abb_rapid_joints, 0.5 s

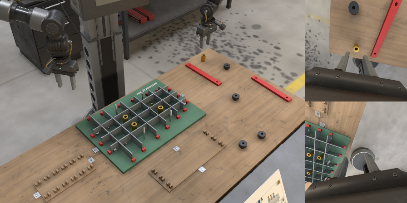R joints 113 57 -121 124 -73 4 -162, 420 -379 204, 0 0 -100, -70 -72 0, 50. L joints 95 66 -121 131 -68 -15 -16, 342 399 107, 0 0 -100, 21 -98 0, 40. Torso joints 836. Base. Camera 1543 -631 1124, -63 37 -68, 50 86 1
T_ROB_R: MoveAbsJ [112.6,57.0,-121.1,124.0,-73.4,3.6,-161.5], vmax, fine, tool0;
T_ROB_R: g_MoveTo 49.8;
T_ROB_L: MoveAbsJ [95.1,66.1,-120.7,130.9,-68.2,-15.2,-16.4], vmax, fine, tool0;
T_ROB_L: g_MoveTo 40.2;
Set_torso [835.7];
Set_base [0.0,0.0,0.0];

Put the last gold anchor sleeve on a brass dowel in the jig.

T_ROB_L: MoveAbsJ [86.3,64.0,-121.3,123.9,-60.8,-20.0,-22.6], vmax, fine, tool0;
